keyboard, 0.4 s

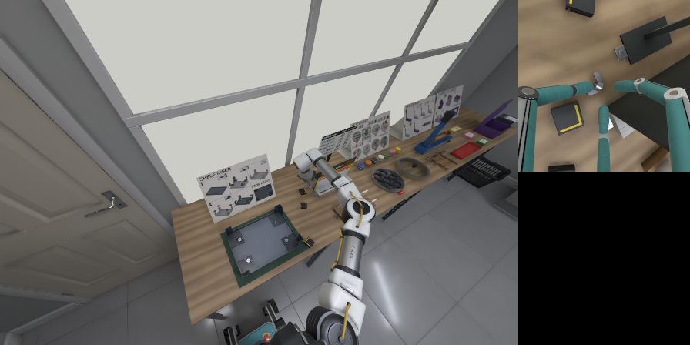R 333 906 709, 38 89 25, 85 -23 -47, 33, tips 0 -23 200, 20 11 200, -20 11 200. Base. Camera 964, 0 75 66, 100 0 0

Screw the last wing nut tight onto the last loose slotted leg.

> d3 f10 w2
